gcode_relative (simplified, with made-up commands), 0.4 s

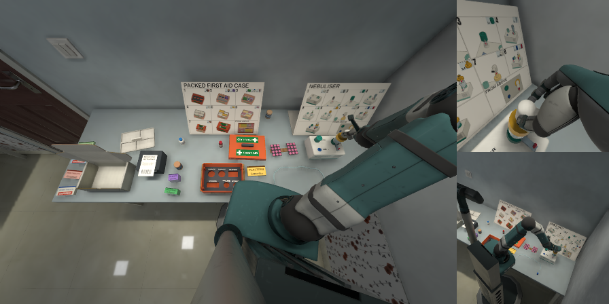R 534 -258 179, 36 18 -91, 51 -86 4, 12, tips 18 29 124, 17 67 125, 7 45 63. Base. Camera -6 191 822, 39 12 -91, 29 -96 0

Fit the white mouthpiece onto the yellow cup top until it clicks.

G91 G1 X1.1 Y-1.0 Z3.7 A0.0 B0.0 C0.0 S0.0
